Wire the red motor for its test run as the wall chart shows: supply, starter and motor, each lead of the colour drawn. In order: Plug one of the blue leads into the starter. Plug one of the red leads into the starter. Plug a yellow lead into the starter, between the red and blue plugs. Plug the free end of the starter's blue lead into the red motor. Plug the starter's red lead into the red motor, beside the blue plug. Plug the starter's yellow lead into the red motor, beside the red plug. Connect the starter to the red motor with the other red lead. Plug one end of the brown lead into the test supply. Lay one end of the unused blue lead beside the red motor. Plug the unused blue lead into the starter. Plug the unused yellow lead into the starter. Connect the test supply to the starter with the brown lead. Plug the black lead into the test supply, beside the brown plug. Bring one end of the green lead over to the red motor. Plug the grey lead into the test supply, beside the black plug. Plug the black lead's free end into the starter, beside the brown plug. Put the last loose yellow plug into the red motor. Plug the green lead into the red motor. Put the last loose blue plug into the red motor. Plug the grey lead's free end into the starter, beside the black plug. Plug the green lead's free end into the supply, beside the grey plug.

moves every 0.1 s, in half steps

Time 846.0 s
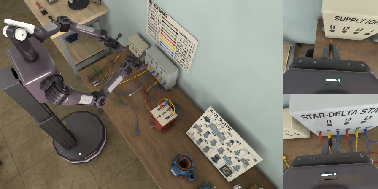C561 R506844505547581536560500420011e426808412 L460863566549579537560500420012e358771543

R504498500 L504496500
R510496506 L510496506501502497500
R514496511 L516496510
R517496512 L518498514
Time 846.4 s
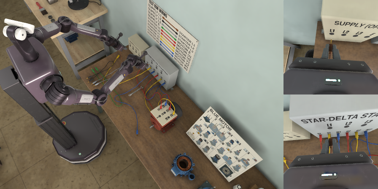C561 R509843507547581536560500420011e427806414 L463863568550579536559500419012e360772541

R519496511 L517496512
R516498510 L516496510
R512498507 L513498509
R510496506 L510498506
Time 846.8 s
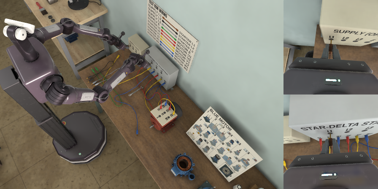C561 R512843509547581535560500420011e430802418 L467863571550579537559500419012e364772538

R507498505 L506496504
R506496504 L504496503
L503496501
hold
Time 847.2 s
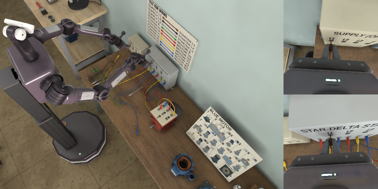C561 R513844510547581535560500420011e431800419 L468863572549579536559500419012e366773537

hold
R510496506 L510496506
R520498513 L517496512
R526498516 L523498515
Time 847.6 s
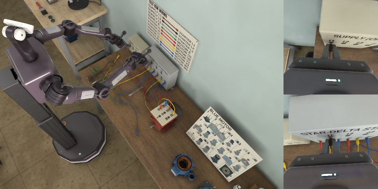C561 R515843511547581535560500420011e432798421 L469863573549579536559500419012e368773535

R526498516 L523498515
R523498515 L521498516
hold
hold
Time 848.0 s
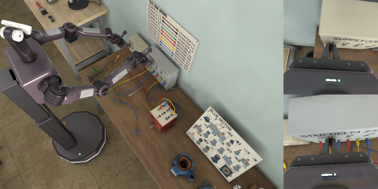C561 R516844512546582534560500420011e434794425 L470863574549580536559500419012e372775530

hold
hold
R513498509 L510498506
R509498505 L505498502
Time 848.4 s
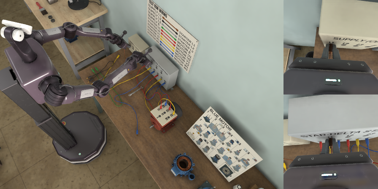C561 R516844512546582534560500420011e433794424 L470863574549579536559500420012e372774531

R503498501 L499496498e490490516
R499498498 L496496495
R498498496 L496496495
hold
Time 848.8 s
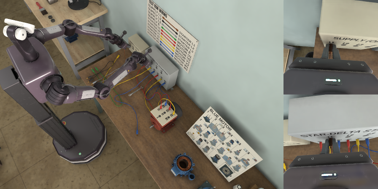C561 R516844512547581535560500420011e432798422 L470863574550579537559500420012e369773535

hold
hold
L496496495
R498498496502500499512 L496496495500500500512
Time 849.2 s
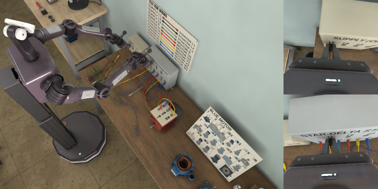C561 R516844512547581535560500420011e432798421 L470863574550579537559500420012e369773535

hold
hold
hold
hold
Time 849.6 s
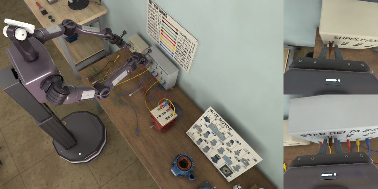C561 R516844512547581536560500420023e432798421 L470863573550579537559500420024e368772535

hold
R496496495 L496496495
R492490493 L489490492
R485482487 L482480486
R475474481 L472472480
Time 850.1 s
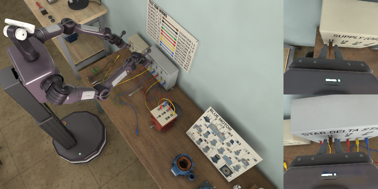C561 R514842511547580536560500420023e431800419 L468861572550579537559500420024e365771538

R468470476 L462464472502500499500
R468468476 L452458461
R464474477 L444456449501502497500e444478536
R462482481 L439462439503502496500e444478532
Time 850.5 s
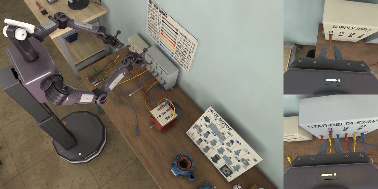C561 R507835506547580536560500420023e427806414 L458852564551578537559500419024e353766547

R456490484 L434472425503502496500e452484524
R449496483 L433482413e457494517
R442500482 L430492407502500499500e465504510
R439498481 L430494403503500496500e472504507
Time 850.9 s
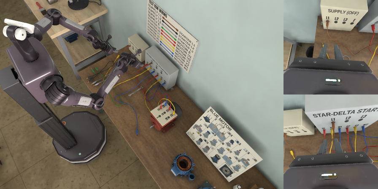C561 R496834503547580536560500420023e422811408 L443848546553576538558500419024e342764552

R437500480 L431498400
R437500480 L434496401502502499500
R437500480 L433496404502502499500e495520494
R438498482 L433496404502500499500e505524493
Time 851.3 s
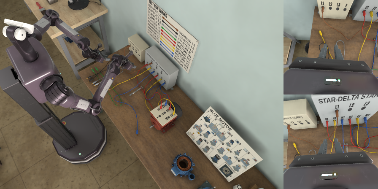C561 R482834499548580536560500420023e418816400 L428847525555574539557500418024e338767552

R440500483 L438498410502500499500
R450500484 L448498421501500497500
R463500487 L459498440
R473498491 L473498460502500499500
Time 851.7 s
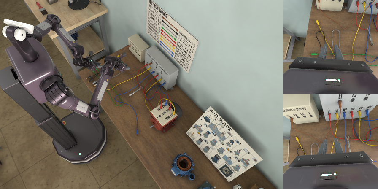C561 R471834496548580536560500420023e416817394 L416846508556573539557500418024e337776549

R484500495 L484500477
hold
hold
hold
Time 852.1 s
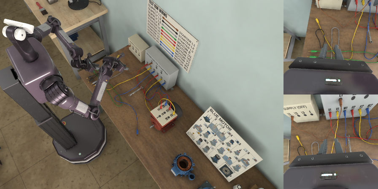C561 R469834495547580536560500420023e416817393 L414846505556573539557500418024e337779548

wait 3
R497498499
hold
hold
R499498498
hold
B500500499
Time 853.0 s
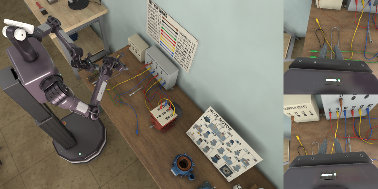C561 R469834495547580536560500420023e416817393 L414846505556573539557500418024e337779548

B499503489
B498508472
B498512455
B497514446
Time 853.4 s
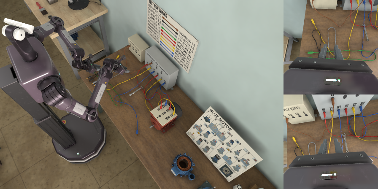C561 R472834487550580532553500415023e411817389 L418846501559573535551500414024e344779550

B497514447
B498512457
B499507473
L499498498
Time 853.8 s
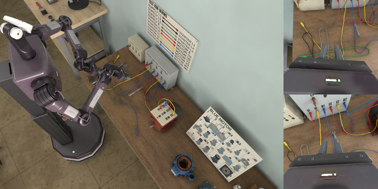C561 R475834473554580525542500409023e402817384 L424846494563573527539500408024e357779552

hold
hold
hold
hold
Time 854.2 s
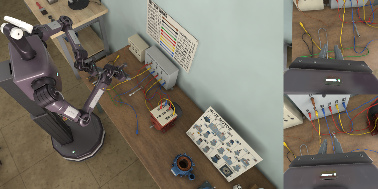C561 R475834473554580525542501409023e402817384 L424846494563573527539500408024e357779552

L495498498503506505500
L492500497505512511500
L486502498511522517500
L481502498514534524500
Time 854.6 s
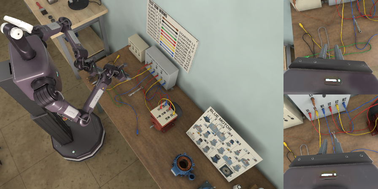C561 R475834473554580525542500409023e402817384 L422847494559577524529507405024e355782551

L476502496516544532500
L472502498517550534500e514480502
L472502498517554534500e512470514
L470502499514558533500e510458515
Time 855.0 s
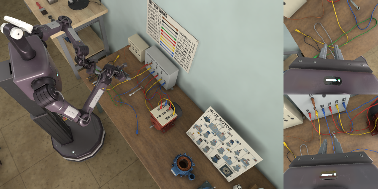C561 R475834473554580525542500409023e402817384 L417847493546588514488522403024e356778552

L470502497511560530500e506452517
L470500499508560530500e505452515
L470500497505562529500e504456513
L471500496502562526500e497468513
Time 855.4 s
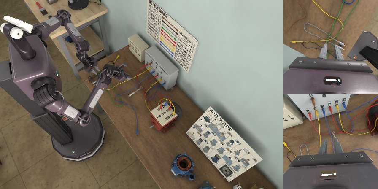C561 R475834473554580525542500409023e402817384 L410848493528596502441519422024e357768556

L471498496498562523500
L470498497497564521500
L468500498494564519500
L470504497491566518500
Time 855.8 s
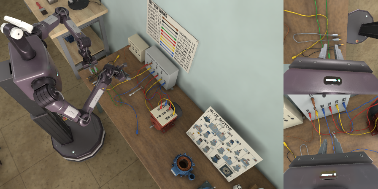C561 R475834473554580525542500409023e402817384 L405848493512599492412507454024e355765558

L472510498487566515500
L472518498484564512500
L470532499481564511500e504502498
L470542499478564511500
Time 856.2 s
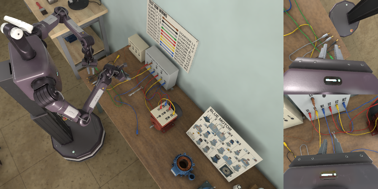C561 R475834473554580525542500409023e402817384 L398853493491597478401493509024e354765558

L470546499477562507500
L470550499474560506500
L475546499475554503500
L478538500478544500500
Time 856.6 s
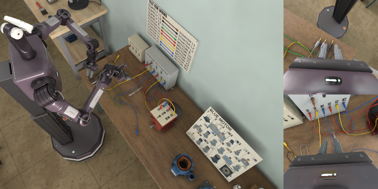C561 R475834473554580525542500409023e402817384 L392863493474591467415494553024e357769556

L484526499482530500500
L490514498489518501500
L495506498496510500500
hold
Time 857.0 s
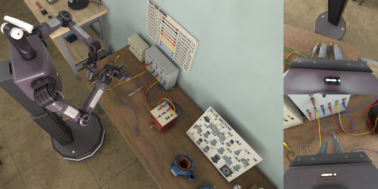C561 R475834473554580525542500409023e402817384 L389868493468587464425500566024e359771555

hold
hold
L502516499
L505534502
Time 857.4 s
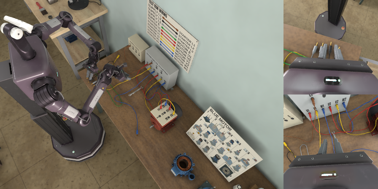C561 R475834473554580525542500409023e402817384 L390870494468587464425500566024e359771554

L504542503
L503542501
L503534501
L500522500
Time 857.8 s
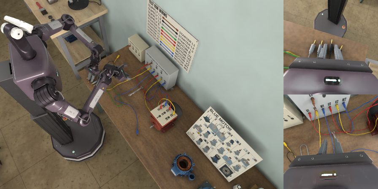C561 R475834473554581525542500409023e402817384 L391879494467587464425500566024e361776551

L500510500
hold
hold
L499498498500500500477
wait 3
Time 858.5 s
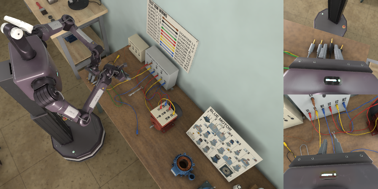C561 R475834473554580525542500409023e402817384 L391880495468587464425500566021e362776551

hold
hold
hold
L496492497
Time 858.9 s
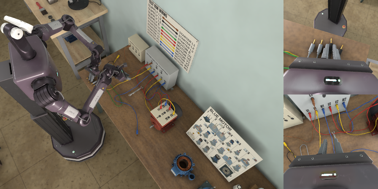C561 R475834473554580525542500409023e402817384 L391880495468587464425500566012e362776551

L496484497
L500472500504496498500
L505462502505492497500
L513454509510486497500e495470513
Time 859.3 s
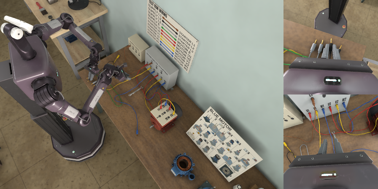C561 R475834473554580525542500409023e402817384 L391874495470588465423499564012e359773553

L526450521517476498500e494468514
L539450530522462496500
L548450539528452493500
L553450545529446490500
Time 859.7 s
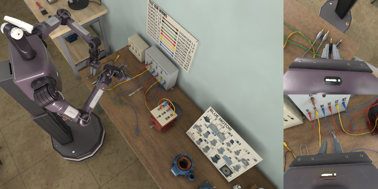C561 R475834473554581525542500409023e402817384 L398865500479594471411494545012e356767557

L557450548527444487500
L558450550524442486500
L559450547522440485500
L560450546520440481500
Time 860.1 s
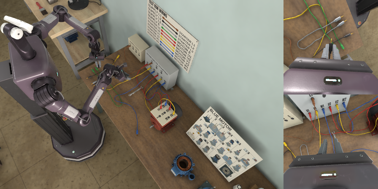C561 R475834473554580525542500409023e402817384 L413852513501599488400501495012e353762559

L559450547516442479500
L557450548513440476500e492480506
L557454548508440476500
L557462548505440478500
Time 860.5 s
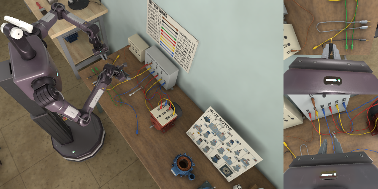C561 R475834473554580525542500409023e402817384 L426841524521598502414519452012e351758560

L554474547501440479500
L552490543498438483500
L550504542493438486500
L550512542491436487500
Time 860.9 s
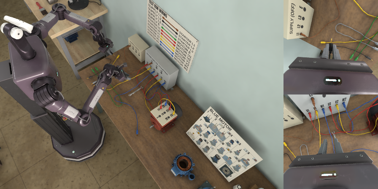C561 R475834473554581525542500409023e402817384 L438839535530595513449527418012e353760559

L548516543488436486500
L548520543488438486500e529514486
L548520543488438486500e531512485
L546518540489438483500
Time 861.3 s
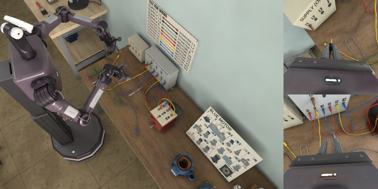C561 R475834473554580525542500409023e402817384 L450844545532593519497521402012e359763556

L544520536489440481500
L544524530489444477500
L539530525490448476500
L533538522493456477500
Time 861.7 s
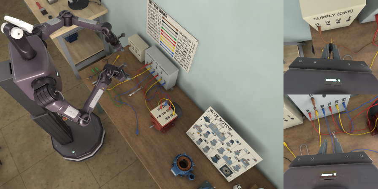C561 R475834473554580525542500409023e402817384 L460850553536590526542509410012e363769553

L528546517495468480500
L524544513497480486500
L518540509498488492500
L512528505500494496500
